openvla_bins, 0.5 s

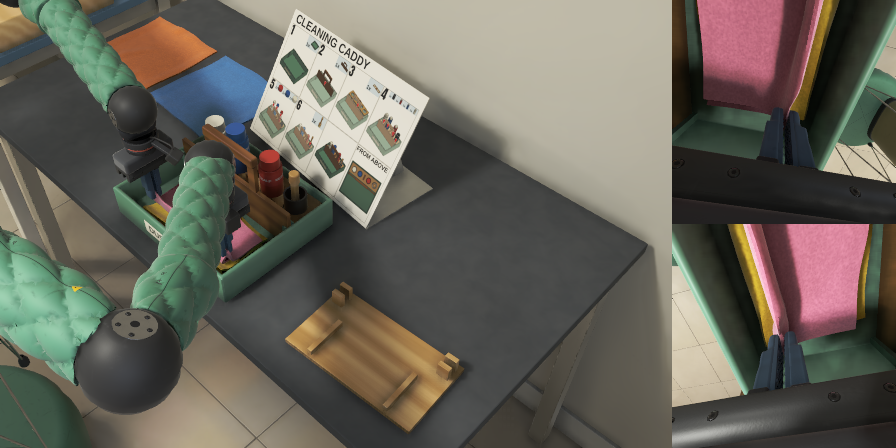R -213 45 1425, 0 69 72, 70 -52 49, 4. L -373 -68 1532, 1 69 73, -70 52 -49, 4. Base. Camera 1929, 0 -69 -72

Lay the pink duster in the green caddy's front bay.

122 139 132 128 128 128 0 123 140 131 128 128 128 0 128 128 128
